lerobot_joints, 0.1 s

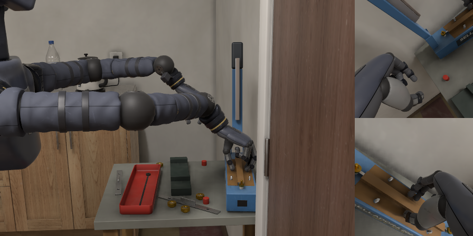R joints 88 2 -99 55 -125 70 -106, 711 -1 72, 2 -4 -100, 98 -22 3, 27, tips 15 26 124, 24 68 125, 6 69 126, -10 42 58, -22 40 53. L joints 87 57 -83 95 73 -61 28, 622 275 151, 0 0 -100, -97 24 0, 12, tips 15 -28 124, 16 -66 125, 6 -44 74, -10 -40 66, -21 -39 60. Torso joints 676. Base. Camera 374 -1163 525, 13 96 -24, 99 -14 -2
{"right_j1.pos": 87.8, "right_j2.pos": 1.9, "right_j3.pos": -99.0, "right_j4.pos": 54.6, "right_j5.pos": -124.5, "right_j6.pos": 69.5, "right_j7.pos": -105.6, "right_grip.pos": 28, "right_thumb_x.pos": 15.2, "right_thumb_y.pos": 26.0, "right_thumb_z.pos": 124.1, "right_index_x.pos": 24.2, "right_index_y.pos": 68.1, "right_index_z.pos": 125.0, "right_middle_x.pos": 6.5, "right_middle_y.pos": 68.5, "right_middle_z.pos": 126.0, "right_ring_x.pos": -10.3, "right_ring_y.pos": 41.5, "right_ring_z.pos": 58.4, "right_little_x.pos": -21.5, "right_little_y.pos": 40.0, "right_little_z.pos": 53.0, "left_j1.pos": 87.5, "left_j2.pos": 56.6, "left_j3.pos": -83.1, "left_j4.pos": 94.7, "left_j5.pos": 72.9, "left_j6.pos": -61.4, "left_j7.pos": 27.5, "left_grip.pos": 13, "left_thumb_x.pos": 15.5, "left_thumb_y.pos": -28.0, "left_thumb_z.pos": 124.0, "left_index_x.pos": 15.5, "left_index_y.pos": -66.4, "left_index_z.pos": 125.3, "left_middle_x.pos": 6.2, "left_middle_y.pos": -43.7, "left_middle_z.pos": 74.0, "left_ring_x.pos": -9.6, "left_ring_y.pos": -40.1, "left_ring_z.pos": 65.8, "left_little_x.pos": -21.4, "left_little_y.pos": -39.0, "left_little_z.pos": 59.6, "t1.pos": 676.0, "forward.pos": 0.0, "left.pos": 0.0, "turn_left.pos": 0.0}

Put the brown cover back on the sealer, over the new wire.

{"right_j1.pos": 87.8, "right_j2.pos": 1.9, "right_j3.pos": -99.1, "right_j4.pos": 54.6, "right_j5.pos": -124.6, "right_j6.pos": 69.4, "right_j7.pos": -105.5, "right_grip.pos": 34, "right_thumb_x.pos": 15.3, "right_thumb_y.pos": 21.4, "right_thumb_z.pos": 124.1, "right_index_x.pos": 24.2, "right_index_y.pos": 69.1, "right_index_z.pos": 125.0, "right_middle_x.pos": 6.5, "right_middle_y.pos": 69.1, "right_middle_z.pos": 125.1, "right_ring_x.pos": -10.3, "right_ring_y.pos": 41.5, "right_ring_z.pos": 62.4, "right_little_x.pos": -20.9, "right_little_y.pos": 39.3, "right_little_z.pos": 57.6, "left_j1.pos": 87.5, "left_j2.pos": 56.5, "left_j3.pos": -83.1, "left_j4.pos": 94.6, "left_j5.pos": 72.9, "left_j6.pos": -61.4, "left_j7.pos": 27.5, "left_grip.pos": 13, "left_thumb_x.pos": 15.5, "left_thumb_y.pos": -28.6, "left_thumb_z.pos": 124.1, "left_index_x.pos": 15.4, "left_index_y.pos": -66.2, "left_index_z.pos": 125.3, "left_middle_x.pos": 6.6, "left_middle_y.pos": -43.7, "left_middle_z.pos": 73.5, "left_ring_x.pos": -9.6, "left_ring_y.pos": -40.1, "left_ring_z.pos": 65.9, "left_little_x.pos": -21.2, "left_little_y.pos": -39.0, "left_little_z.pos": 59.7, "t1.pos": 676.0, "forward.pos": 0.1, "left.pos": 0.0, "turn_left.pos": 0.0}
